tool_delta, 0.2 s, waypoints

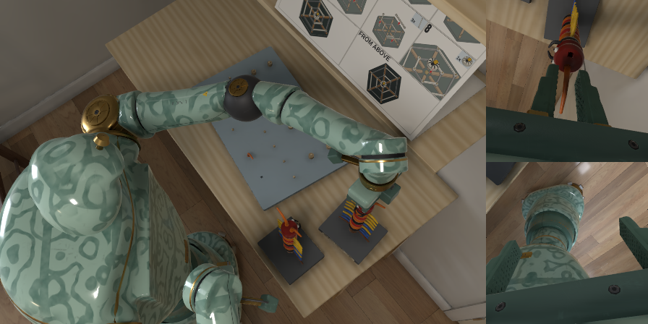R -125 894 71, 0 100 0, 10 0 -99, 110. L 169 893 278, 5 100 -6, 71 1 71, 20. Base. Camera 1187, -10 92 39, 99 11 0

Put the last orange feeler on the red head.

R500500500 L514494474500500501500 B500500500
